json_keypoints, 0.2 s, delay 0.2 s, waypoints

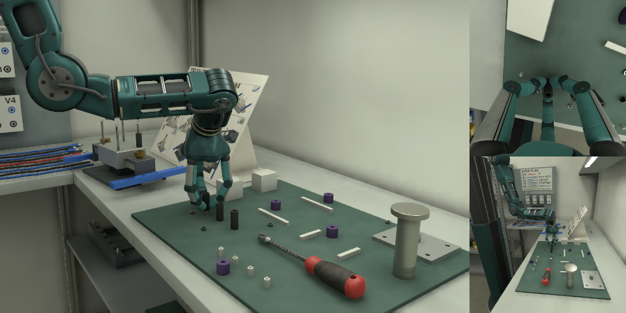R 430 -42 32, 0 0 -100, -17 -98 0, 9, tips 0 -12 152, 11 6 153, -12 7 152. Base. Camera -10 -811 361, 53 81 -26, 83 -55 0
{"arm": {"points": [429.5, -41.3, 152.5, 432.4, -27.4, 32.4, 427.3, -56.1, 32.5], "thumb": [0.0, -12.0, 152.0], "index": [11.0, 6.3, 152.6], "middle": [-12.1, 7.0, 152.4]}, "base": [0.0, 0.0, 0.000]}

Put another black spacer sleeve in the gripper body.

{"arm": {"points": [426.5, -28.1, 212.5, 428.7, -18.0, 92.5, 425.4, -37.7, 92.5], "thumb": [0.0, -3.5, 148.1], "index": [-0.1, 0.3, 146.6], "middle": [-0.5, 0.2, 145.8]}}
